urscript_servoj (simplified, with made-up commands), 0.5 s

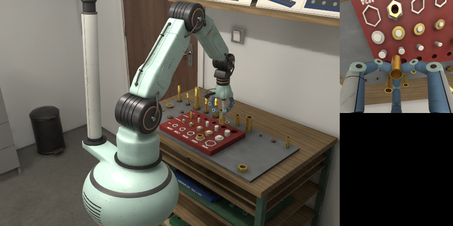R joints -10 33 100 -2 42 -38, 504 84 949, 1 -1 -100, 65 76 0, 21, tips 0 -19 132, 16 10 132, -14 9 131. Torso joints 310. Base. Camera -627 -891 1681, 58 69 -44, 76 -65 -3
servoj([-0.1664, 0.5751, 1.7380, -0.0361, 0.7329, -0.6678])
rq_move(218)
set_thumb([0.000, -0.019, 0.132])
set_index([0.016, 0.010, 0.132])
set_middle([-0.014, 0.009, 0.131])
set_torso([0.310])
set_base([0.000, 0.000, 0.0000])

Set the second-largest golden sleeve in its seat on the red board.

servoj([-0.2024, 0.5807, 1.7730, -0.0321, 0.6976, -0.6516])
rq_move(244)
set_thumb([0.000, -0.014, 0.129])
set_index([0.009, 0.005, 0.127])
set_middle([-0.008, 0.005, 0.127])
